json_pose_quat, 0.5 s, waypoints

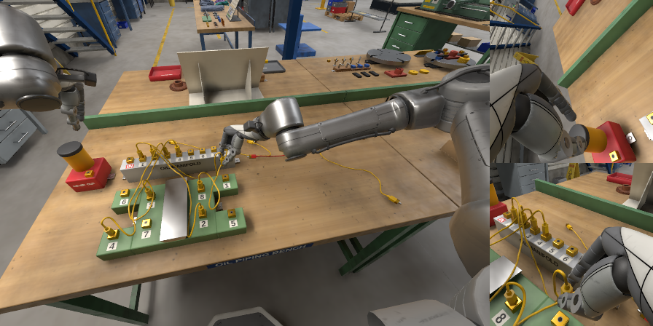R 563 -11 117, -21 47 -86, 91 41 0, 2, tips 16 37 135, 18 62 136, 7 48 67, -11 47 60. L 623 353 253, -5 30 -95, -98 -18 0, 13, tips 15 -30 134, 17 -71 135, 7 -47 80, -11 -43 71. Base. Head -9 46. Camera 135 -11 538, 69 -11 -72, -15 -99 0
{"right": {"position": [0.563, -0.011, 0.117], "rotation": [0.225, -0.526, -0.807, -0.145], "gripper": 0.002, "thumb": [0.016, 0.037, 0.135], "index": [0.018, 0.062, 0.136], "middle": [0.007, 0.048, 0.067], "ring": [-0.011, 0.047, 0.060]}, "left": {"position": [0.623, 0.353, 0.253], "rotation": [0.100, -0.759, 0.633, 0.118], "gripper": 0.013, "thumb": [0.015, -0.030, 0.134], "index": [0.017, -0.071, 0.135], "middle": [0.007, -0.047, 0.080], "ring": [-0.011, -0.043, 0.071]}, "base": [0.000, 0.000, 0.000], "head": [-0.151, 0.801]}

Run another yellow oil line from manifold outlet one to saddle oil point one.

{"right": {"position": [0.553, -0.013, 0.104], "gripper": 0.000, "thumb": [0.024, 0.056, 0.128], "index": [0.021, 0.042, 0.128], "middle": [0.007, 0.049, 0.067]}, "left": {"position": [0.623, 0.352, 0.253], "thumb": [0.016, -0.030, 0.134], "index": [0.016, -0.070, 0.135]}}
